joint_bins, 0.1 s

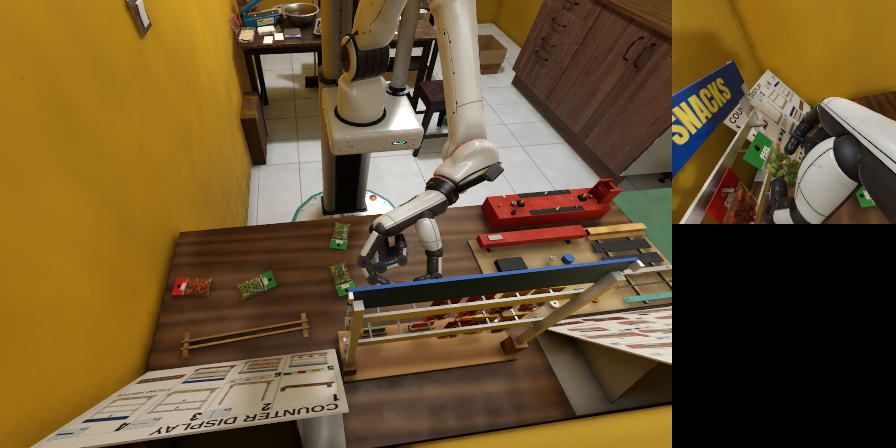R joints -14 26 116 107 -65 39, 720 -50 236, 80 -14 -58, -14 -99 4, 25, tips 24 34 155, 24 96 157, 9 64 89, -14 61 79, -31 59 72. Torso joints 573. Base. Camera 940 -200 743, -60 9 -79, 13 99 1

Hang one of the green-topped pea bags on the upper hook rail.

128 130 125 128 128 127 19 128 128 128 128 128 128 128 128 128 128 128 128 128 128 128 128 128 128 128
